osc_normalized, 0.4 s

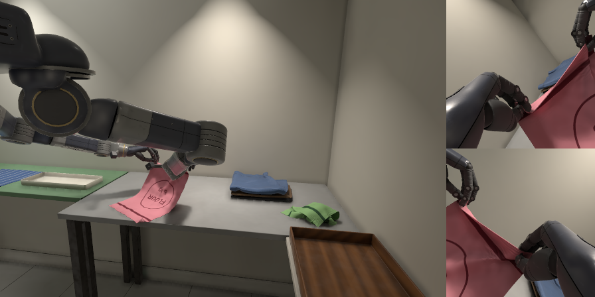R 663 -74 940, 62 27 -74, 68 30 67, 0, tips 14 50 120, 17 59 125, 4 54 124, -13 52 121, -28 54 109. L 710 126 940, 50 -44 -74, -55 50 -67, 0, tips 13 -54 118, 25 -50 123, 4 -59 126, -13 -51 122, -27 -53 109. Base. Camera -200 -678 1259, 88 42 -21, 44 -90 2

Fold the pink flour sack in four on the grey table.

[-0.105, 0.027, -0.014, -0.008, 0.041, 0.020, 1.00, 0.000, 0.000, 0.000, 0.000, 0.000, 0.000, 0.000, 0.000, 0.000, 0.000, 0.000, 0.000, 0.000, 0.000, 0.000, -0.111, 0.026, -0.018, 0.017, 0.028, -0.011, 1.00, 0.000, 0.000, 0.000, 0.000, 0.000, 0.000, 0.000, 0.000, 0.000, 0.000, 0.000, 0.000, 0.000, 0.000, 0.000, 0.000, 0.000, 0.000]
